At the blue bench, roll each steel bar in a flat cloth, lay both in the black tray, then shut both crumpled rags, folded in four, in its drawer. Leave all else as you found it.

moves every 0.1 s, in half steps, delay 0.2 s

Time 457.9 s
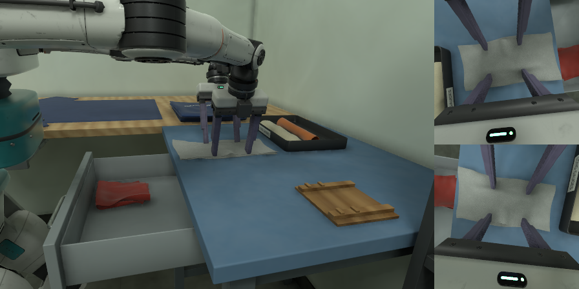C518 R510569430492596528597500526085e477496347 L504569451509594467403500474086e424502487

R500506500500500500493 L500508500501500502492
hold
hold
hold
hold
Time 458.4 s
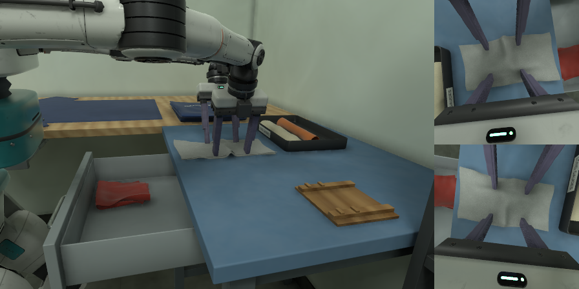C518 R510569430493596528597500526078e477496346 L504569451509594467403500474078e425502486

R500506500500500500492 L500508500500500500492
hold
hold
hold
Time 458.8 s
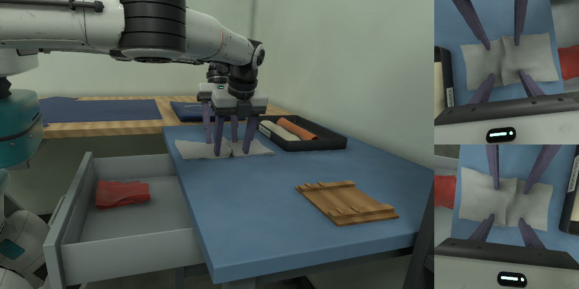C518 R510569430493596528597500526070e477496346 L504569451509594467403500474070e424502487

hold
R500506500498500501491 L500508500500500500492
hold
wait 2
R500506500501500502493 L500508500501500502492
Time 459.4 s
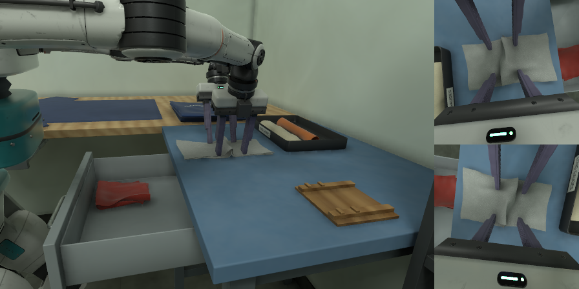C518 R510569430492596528597500526061e477496347 L504569451509594467403500474062e424502487

hold
hold
hold
R500506500500500500494 L500508500498500501494
